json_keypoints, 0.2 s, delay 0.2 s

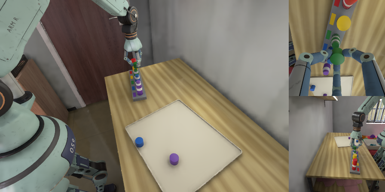R 466 344 151, 0 0 -100, 94 -35 0, 27, tips 0 -21 146, 19 11 146, -19 11 146. Base. Camera 328 -394 551, 16 74 -66, 95 -30 -11
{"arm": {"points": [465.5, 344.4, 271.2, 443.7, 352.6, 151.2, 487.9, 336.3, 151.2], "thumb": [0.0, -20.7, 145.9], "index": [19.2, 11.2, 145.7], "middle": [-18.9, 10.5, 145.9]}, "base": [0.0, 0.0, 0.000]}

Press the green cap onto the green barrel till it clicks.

{"arm": {"points": [460.6, 354.7, 260.7, 445.1, 360.8, 140.7, 475.7, 349.5, 140.6], "thumb": [0.0, -8.9, 140.6], "index": [4.3, 1.8, 138.2], "middle": [-2.9, 2.3, 138.4]}, "base": [0.1, 0.1, 0.000]}
